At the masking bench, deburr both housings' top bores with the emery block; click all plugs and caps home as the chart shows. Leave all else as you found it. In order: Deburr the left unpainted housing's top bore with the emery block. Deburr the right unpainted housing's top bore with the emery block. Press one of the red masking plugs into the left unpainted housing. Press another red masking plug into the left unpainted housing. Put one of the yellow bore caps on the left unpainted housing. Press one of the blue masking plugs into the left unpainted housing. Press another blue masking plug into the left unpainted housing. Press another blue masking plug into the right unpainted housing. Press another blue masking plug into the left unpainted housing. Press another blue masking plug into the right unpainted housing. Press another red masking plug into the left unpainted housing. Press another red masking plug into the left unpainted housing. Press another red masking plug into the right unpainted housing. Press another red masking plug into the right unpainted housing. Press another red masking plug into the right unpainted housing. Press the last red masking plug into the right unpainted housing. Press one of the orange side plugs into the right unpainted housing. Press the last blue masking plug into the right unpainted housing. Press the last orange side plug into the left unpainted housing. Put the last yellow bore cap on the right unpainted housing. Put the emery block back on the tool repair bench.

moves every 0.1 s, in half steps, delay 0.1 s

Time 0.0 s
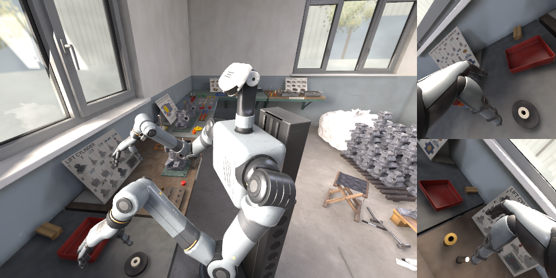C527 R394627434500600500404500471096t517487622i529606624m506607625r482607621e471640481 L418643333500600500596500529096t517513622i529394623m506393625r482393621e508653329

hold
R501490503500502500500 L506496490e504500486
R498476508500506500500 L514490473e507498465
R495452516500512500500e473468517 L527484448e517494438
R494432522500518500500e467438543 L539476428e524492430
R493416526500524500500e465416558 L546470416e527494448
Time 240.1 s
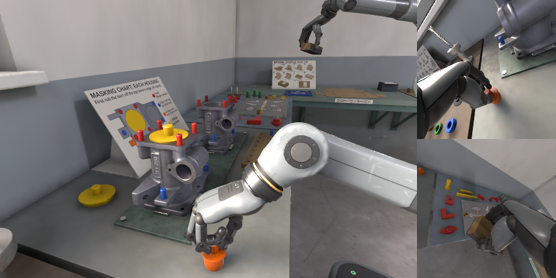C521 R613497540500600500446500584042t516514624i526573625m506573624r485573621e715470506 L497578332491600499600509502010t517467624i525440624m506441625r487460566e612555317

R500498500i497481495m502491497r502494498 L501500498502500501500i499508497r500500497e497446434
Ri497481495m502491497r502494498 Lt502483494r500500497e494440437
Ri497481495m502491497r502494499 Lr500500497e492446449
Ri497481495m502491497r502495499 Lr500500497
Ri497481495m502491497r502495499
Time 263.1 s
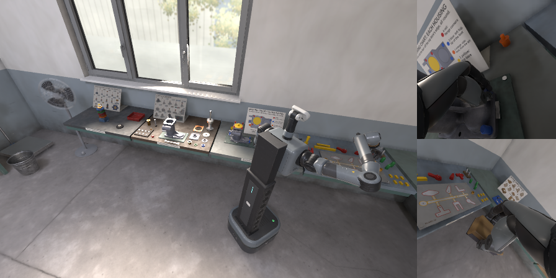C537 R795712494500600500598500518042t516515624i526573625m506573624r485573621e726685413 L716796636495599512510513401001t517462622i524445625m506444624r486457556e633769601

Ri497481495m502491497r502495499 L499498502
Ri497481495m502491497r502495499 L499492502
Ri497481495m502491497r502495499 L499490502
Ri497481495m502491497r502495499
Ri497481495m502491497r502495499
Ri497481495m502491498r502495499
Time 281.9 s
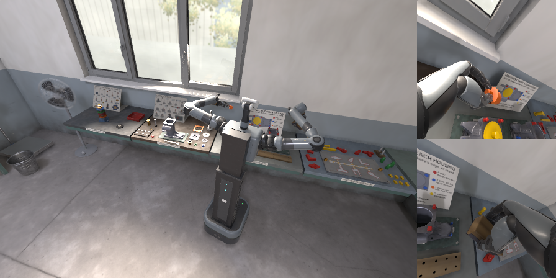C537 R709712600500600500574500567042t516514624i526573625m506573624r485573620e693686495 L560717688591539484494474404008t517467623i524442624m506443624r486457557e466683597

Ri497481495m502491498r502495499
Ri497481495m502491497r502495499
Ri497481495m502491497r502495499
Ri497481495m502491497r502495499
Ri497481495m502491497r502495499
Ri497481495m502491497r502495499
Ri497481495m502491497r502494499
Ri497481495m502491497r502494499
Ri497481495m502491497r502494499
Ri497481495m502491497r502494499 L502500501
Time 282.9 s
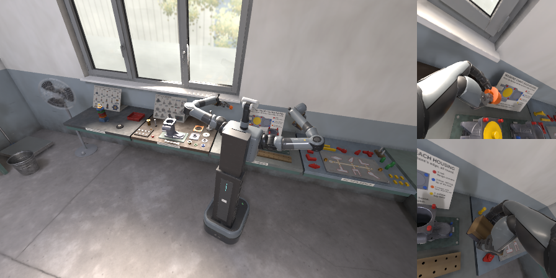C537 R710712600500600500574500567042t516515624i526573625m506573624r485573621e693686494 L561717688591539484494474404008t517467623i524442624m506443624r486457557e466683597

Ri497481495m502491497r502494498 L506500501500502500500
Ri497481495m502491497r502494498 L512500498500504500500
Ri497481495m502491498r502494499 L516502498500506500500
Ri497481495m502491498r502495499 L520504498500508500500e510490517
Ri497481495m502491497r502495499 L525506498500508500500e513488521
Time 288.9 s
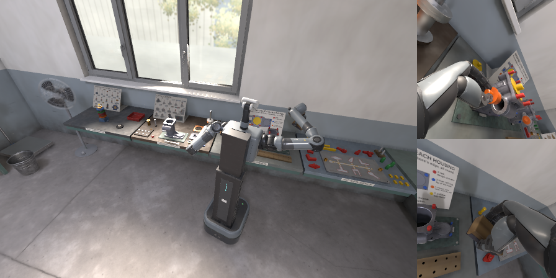C537 R710712600500600500574500567042t516515624i526573625m506573624r485573621e693686494 L554773653599502485486474404008t516467623i524442624m506443624r486457557e476756551

Ri497481495m502491497r502494499 L519500497500502500500e496498505
Ri497481495m502491497r502494499
Ri497481495m502491497r502494498
Ri497481495m502491497r502494498
Ri497481495m502491498r502494498 L500500500
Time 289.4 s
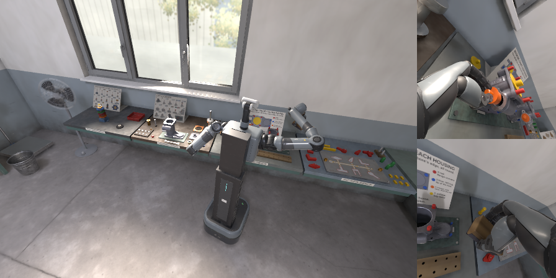C537 R710712600500600500574500567042t516514624i526573625m506573624r485573620e693686494 L557774652599502484485474405008t516467623i524442624m506443624r486457557e476756552

Ri497481495m502491498r502495499 L503502499501500503500
Ri497481495m502491497r502495499 L505504498
Ri497481495m502491497r502495499 L507504499
Ri497481495m502491497r502495499 L510502498
Ri497481495m502491497r502495499 L510500498
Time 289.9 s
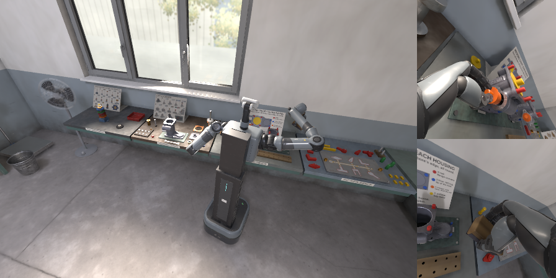C537 R710712600500600500574500567042t516515624i526573625m506573624r485573621e693686494 L559774651599503484485474405008t516467623i524442624m506443624r486457557e476756552

Ri497481495m502491497r502495499 L510498498
Ri497481495m502491497r502494499 L512498497
Ri497481495m502491497r502494499 L518500495
Ri497481495m502491497r502494499 L522500494
Rt502535491i497481495m502491497r502494499 L525500493
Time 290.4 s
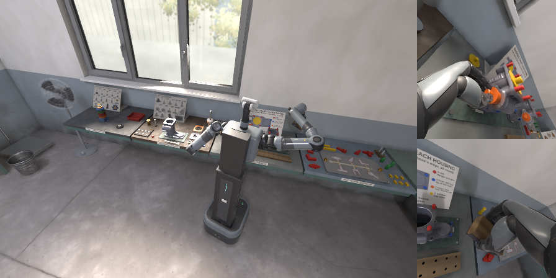C537 R710712600500600500574500567042t516515624i526573625m506573624r485573621e693686494 L563774650599503484485474404008t516467623i524442624m506443624r486457557e476756553

Ri497481495m502491497r502494498 L527500492
Ri497481495m502491497r502494498 L525500493
Rt503535491i497481495m502491497r502494498
Ri497481495m502491497r502495499 L505498498
Ri497481495m502491498r502495499
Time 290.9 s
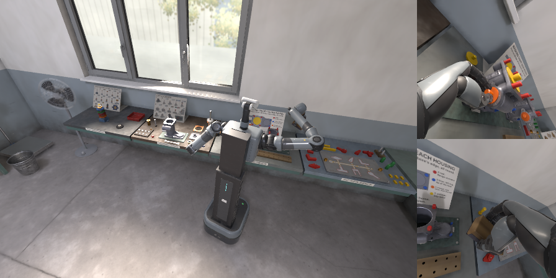C537 R709712600500600500574500567042t516515624i526573625m506573624r485573620e693686494 L567774649599503484485474404008t516467623i524442624m506443624r486457557e476756554

Ri497481495m502491498r502495499
Ri497481495m502491497r502495499 L507500499
Ri497481495m502490497r502494499 L512500497
Ri497481495m502490497r502494499 L519498495
Ri497481495m502491497r502494499 L525498493
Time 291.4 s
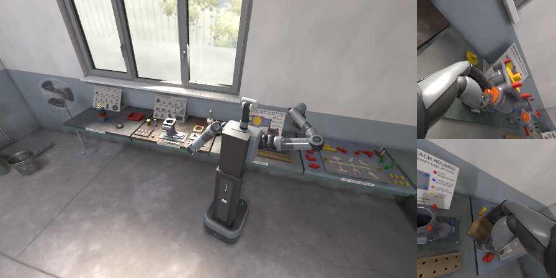C537 R709711600500600500574500567042t516515624i526573625m506573624r485573621e693686494 L568774649599503485486474404007t516467623i524443624m506443624r486457557e475756554

R505502498i497481495m502491497r502494499 L530498491499502502500t503476491
Ri497481495m502491497r502494499
R510504498i497481495m502491497r502494498 L525498493500502500500t502484495i499508498m500507497
R510504498i497481495m502491497r502494498 L518500495t500496499i500502499m500502499
Ri497481495m502491497r502494498 L512500497t500501500i500499500m500499500
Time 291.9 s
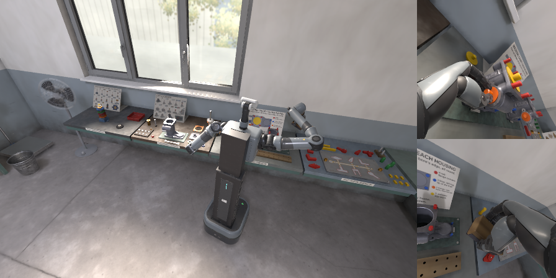C537 R708711600501600500574500567042t516515624i526573625m506573624r485573621e692685494 L568774649599504484486474404008t516467623i524443624m506443624r486457557e475756555

Ri497481495m502491497r502495499 Lt500501500i500498500m500499500
R504500500i497481495m502491498r502495499 L508498497t500501500i500498500m500498500
R501500503i497481495m502491498r502495499 Lt500502500i500497500m500498500
Rt504535491i497481495m502491497r502495499 Lt501507500i501493500m500492500r500501502
R504502502i497481495m502490497r502495499 L507500499t501508501m500491500r500501505
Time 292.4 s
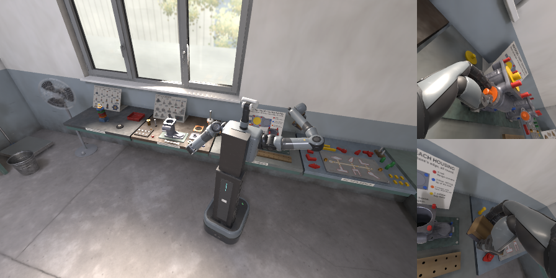C537 R709712600500600500575500567042t516515624i526573625m506573624r485573620e693686494 L569774649599503483485474405014t516469622i525438624m506438624r487458557e475756555

R502500501i497481495m502490497r502495499 Lt501509502m500494501r500501505
Ri497481495m502491497r502495499 Lt501509502m500499501r500501506
Ri497481495m502491497r502495499 Lt501509502r500501505
Ri497481495m502491497r502495499 L507498494t501508502i500499500
Ri497481495m502491497r502495499 Lr500500502
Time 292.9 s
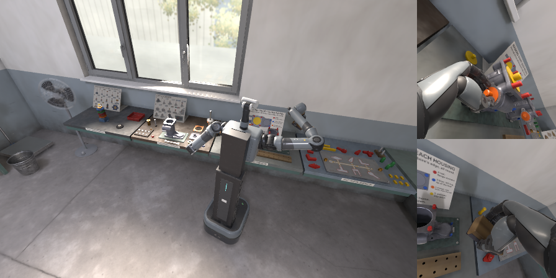C537 R709712600500600500574500567042t516515624i526573625m506573624r485573620e693687495 L569774649599503483485474405027t517477624i525433624m506433625r487460566e475756555

R503500497i497481495m502491497r502495499 Lt500507501i500495501m500496500
Ri497481495m502491497r502495499 Lt500507500i500495500m500495500
R501500498i497481495m502491497r502495499 L498500499t500508500
Ri497481495m502491498r502495499 L493500501
Ri497481495m502491498r502495499 L485500504t500497499
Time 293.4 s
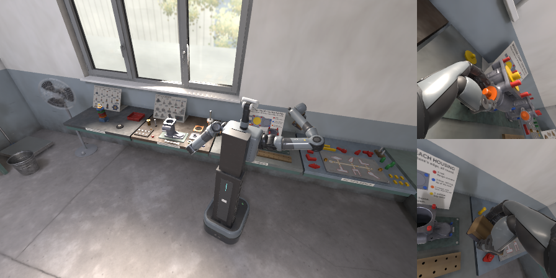C537 R710712600500600500574500567042t516515624i526573625m506573624r485573620e693686494 L569774649599503483485474405040t517485624i526428624m506429625r487459566e475756555

Ri497481495m502491497r502495499 L473500508t500494500
Ri497481495m502490497r502495499 L458500510t500495500i500499501m500499500
Ri497481495m502490497r502495499 L451498512i500499500
Ri497481495m502491497r502495499 L456490516504502502500m500499500
Ri497481495m502491497r502495499 L474474524510508507500
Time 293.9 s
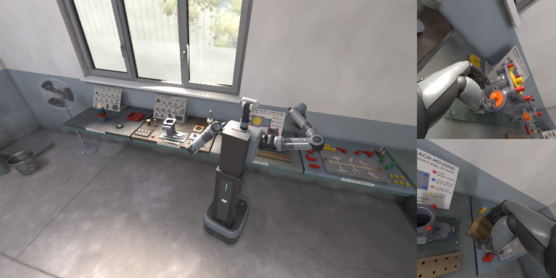C537 R710712600500600500574500567042t516515624i526573625m506573624r485573621e693686494 L559774652598504483485475404036t517480624i526427624m506427625r487459566e476756553

Ri497481495m502491497r502495499 L492458534516514513500
Ri497481495m502491497r502495499 L504450541521516518500e477486568
Ri497481495m502491497r502495499 L509450545524518519500e480484576
Ri497481495m502491497r502495499 L514456548526520520500
Ri497481495m502491497r502495499 L519462547524520519500
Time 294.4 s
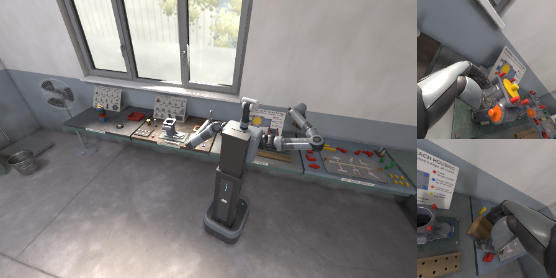C537 R710712600500600500574500567042t516515624i526573625m506573624r485573621e693686494 L559763661594522472474489404036t517480624i526427624m506427625r487459566e471754566

Ri497481495m502491497r502495499 L523470547524520519500
Ri497481495m502491498r502495499 L526480546524518519500
Ri497481495m502491498r502495499 L528486545524518519500
Ri497481495m502491497r502495499 L528490545526518520500
Ri497481495m502490497r502495499 L529496543526518520500
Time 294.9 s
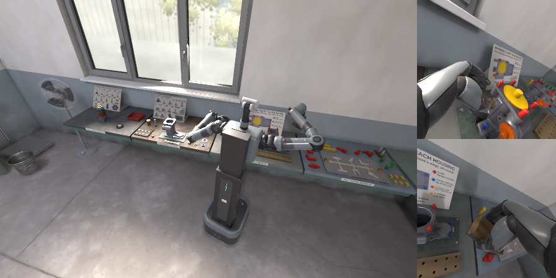C537 R710712600500600500574500567042t516515624i526573625m506573624r485573621e693686494 L566758675580548463455506411036t517480624i526427624m506427625r487459566e474750593

Ri497481495m502490497r502495499 L530500541526518520500
Ri497481495m502491497r502495499 L530504541524520519500
Ri497481495m502491497r502495499 L530508541526520520500
Ri497481495m502491497r502495499 L531514539526518520500
Ri497481495m502491497r502495499 L530516537524518519500
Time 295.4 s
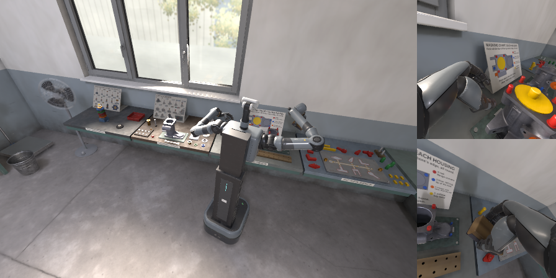C537 R710712600500600500574500567042t516515624i526573625m506573624r485573621e693686494 L573760685564568463439515422036t517480624i526427624m506427625r487459566e480747607

Ri497481495m502491497r502495499 L529520534524518519500
Ri497481495m502491497r502495499 L528524532526518520500
Ri497481495m502491497r502495499 L528526532526518520500
Ri497481495m502491497r502495499 L525528533526518520500
Ri497481495m502491498r502495499 L523532532526518520500
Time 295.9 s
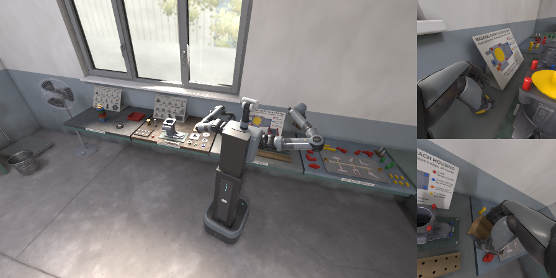C537 R710712600500600500574500567042t516515624i526573625m506573624r485573621e693686494 L580768696541587473422518440036t517480624i526427624m506427625r487459566e492744622

Ri497481495m502491498r502495499 L524536530526520520500
Ri497481495m502491497r502495499 L525538528524520519500
Ri497481495m502490497r502495499 L524540530524518519500
Ri497481495m502490497r502495499 L524544530527518518500
Ri497481495m502491497r502495499 L524548530527518518500
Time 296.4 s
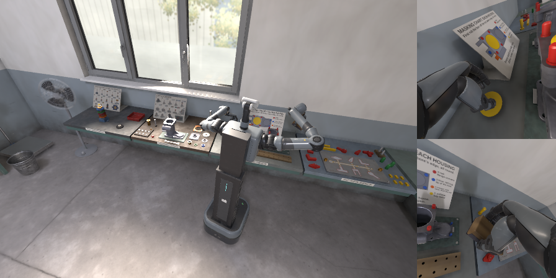C537 R710712600500600500574500567042t516515624i526573625m506573624r485573621e693686494 L585778704523596487411515458036t517480624i526427624m506427625r487459566e501743628

Ri497481495m502491497r502495499 L523548527524518519500
Ri497481495m502491497r502495499 L519546526521516516500
Ri497481495m502491497r502495499 L513540516513510510500
Ri497481495m502491497r502495499 L504532506507504505500
Ri497481495m502491497r502495499 L501516503
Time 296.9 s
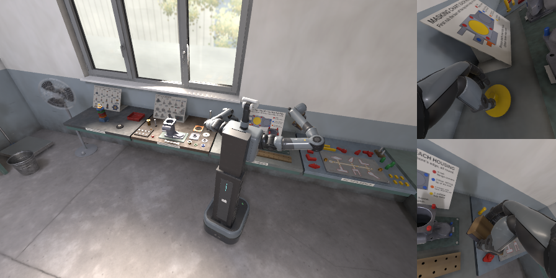C537 R710712600500600500574500567042t516515624i526573625m506573624r485573621e693686494 L590791711508600502404508473036t517480624i526427624m506427625r487459566e513743632

Ri497481495m502491497r502495499
Ri497481495m502491497r502495499
Ri497481495m502491498r502495499
Ri497481495m502491498r502495499 L498502499
Ri497481495m502491497r502495499 L496510500
Ri497481495m502490497r502495499 L495520502t499495500i500502501m500504500
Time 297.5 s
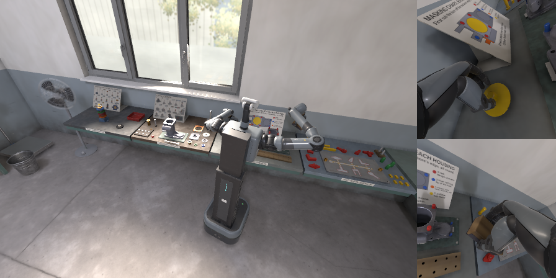C537 R710712600500600500574500567042t516515624i526573625m506573624r485573621e693686494 L589792711508600502404509473036t517480624i526427624m506427625r487459566e513744632

Ri497481495m502490497r502495499 L497526501t499494500i500504501m500505500
Ri497481495m502491497r502495499 L498524499t500494500i500505500m500505500
Ri497481495m502491497r502495499 Lt500494500i499507500m500506500
Ri497481495m502491497r502495499 Lt500495500i499507500m500506500
Ri497481495m502491497r502495499 L500500500t500495500i499506500m500506500
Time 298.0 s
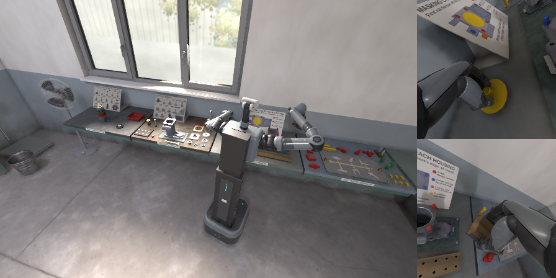C537 R710712600500600500574500567042t516515624i526573625m506573624r485573621e693686494 L589797711508600502404509473021t517472624i525434625m506434625r487459566e514745632

Ri497481495m502491497r502495499 Lt500499499i499507499m500501499
R503498499i497481495m502491497r502495499 L500496500t501493498i500505499m500503499
R511500490t504535491i497481495m502491497r502495499e474450480 L500478500t502482494i499508497m500508496r500500498
R524500480i497481495m502491497r502495499e444408467 L503454497t503475492i499511496m500511496r500500497
R540496463i497481495m502491498r502495499e430400465 L509426489500496500500t502480494i499509497m500508497r500500497
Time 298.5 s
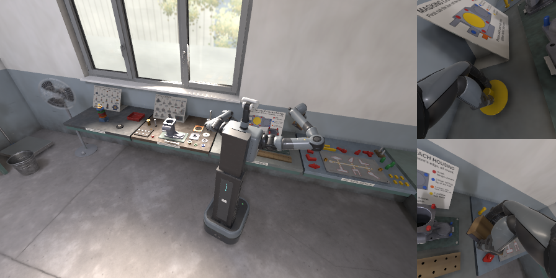C537 R712712599500600499574501567042t516515624i526573625m506573624r485573621e687677491 L589794711508600502404509473015t517470623i525438625m506438624r487459565e513744632

R556494450i497481495m502491498r502495499e434422467 L518410479500490500500r500500497
R566496443i497481495m502491497r502495499e447448473 L534408467500486500500t502480493i499510496m500509496r500500497
R564498447i497481495m502490497r502495499e463472480 L548416453500482500500t503477492i499512496m500510496r500500497
R552500461i497481495m502490497r502495499e479486489 L560426447500478500500t503475491i499513496m500512495r500500497
R533500475i497481495m502491497r502495499 L564436443498476499500t503474490i499513495
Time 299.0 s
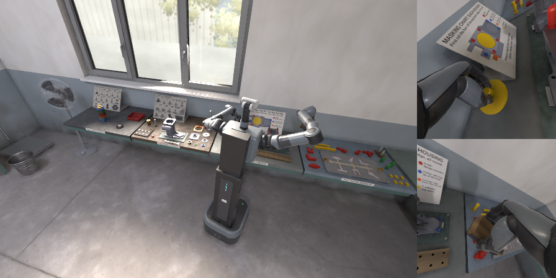C537 R727712586500600500575500567042t516515624i526573625m506573624r485573621e675664484 L598771703508600504408509461015t516469623i525438625m506438624r487459560e508741632

R514498488i497481495m502491497r502495499 L566444437498476499500r500499497
R502498496i497481495m502491497r502495499 L570448434500474500500
Ri497481495m502491497r502495499 L572452433500474500500
Ri497481495m502491497r502495499 L572452433498474499500r500499499
Ri497481495m502491497r502495499 L572452433498472499500
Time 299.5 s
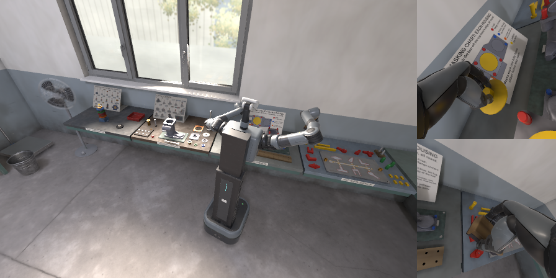C537 R729712584500600500575500567042t516515624i526573625m506573624r485573621e674663484 L616757686507600505420509440014t516468623i525438624m506438624r487458557e518742635

Ri497481495m502491497r502495499 L574452434500472500500
Ri497481495m502491498r502495499 L573454436500472500500
Ri497481495m502491498r502495499 L576456435500472500500e585480511
Ri497481495m502491497r502495499 L581464435500472500500
Ri497481495m502490497r502495499 L582470435500472500500
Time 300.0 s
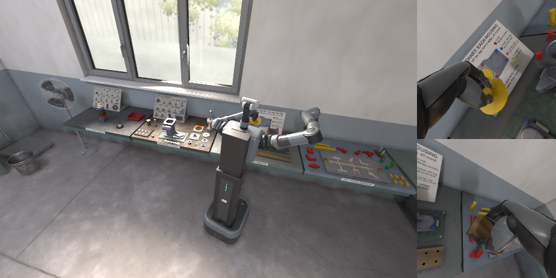C537 R729712584500600500575500567042t516515624i526573625m506573624r485573621e674664484 L637744668506600506439509421014t516468623i525438624m506438624r486458556e541738637

Ri497481495m502491497r502495499 L582478435500474500500
Ri497481495m502491497r502495499 L585482434500474500500
Ri497481495m502491497r502495499 L587486435500474500500
Ri497481495m502491497r502495499 L585492434502476501500e593450472
Ri497481495m502491497r502495499 L586500433502478501500e580432476
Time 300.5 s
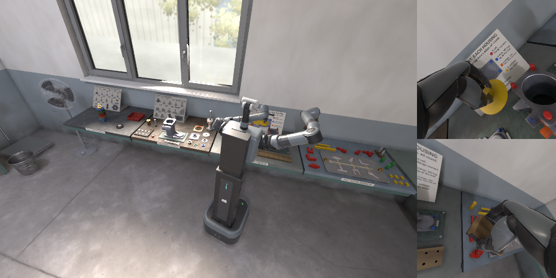C537 R730712584500600500575500567042t516515624i526573625m506573624r485573621e674664484 L660739651504600507461508408014t516468623i525438624m506438624r486458556e568729631

Ri497481495m502491497r502495499 L582506437501480498500e573428473
Ri497481495m502491497r502495499 L565518450499484497500e558442473
Ri497481495m502491497r502495499 L546528465499488497500e540458478
Ri497481495m502491497r502495499 L523538482t504475491e517476492
Ri497481495m502491497r502495499 L506538496e500488504
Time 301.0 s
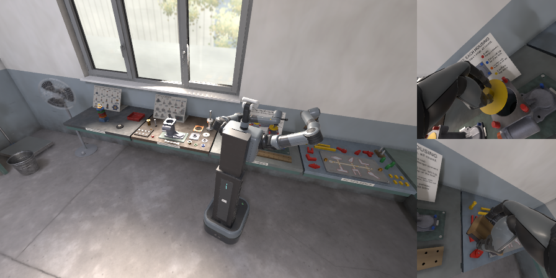C537 R730712583500600500575500567042t516515624i526573625m506573624r485573621e674664484 L678744637503600509476509403014t516468623i525438624m506438624r486458556e582715625

Ri497481495m502491498r502495499 L497522503500500500500e495494507
Ri497481495m502491498r502495499 L497506501
Ri497481495m502491497r502495499
Ri497481495m502491497r502495499
Ri497481495m502491497r502495499
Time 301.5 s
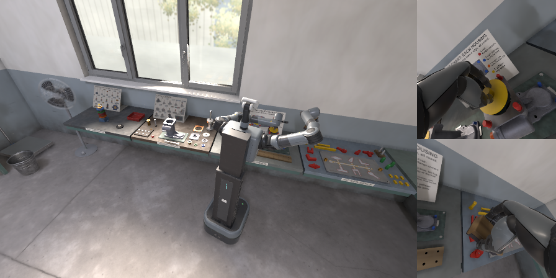C537 R730712584500600500575500567042t516515624i526573625m506573624r485573621e674664484 L678748638503600509476509403014t516469623i525438624m506438624r486458556e581715625

Ri497481495m502491497r502495499 L498504499499500502500
Ri497481495m502491497r502495499 L499510497498500504500
Ri497481495m502491497r502495499 L501512498498500504500
Ri497481495m502491497r502495499 L501512498
Ri497481495m502491497r502495499 L500512500
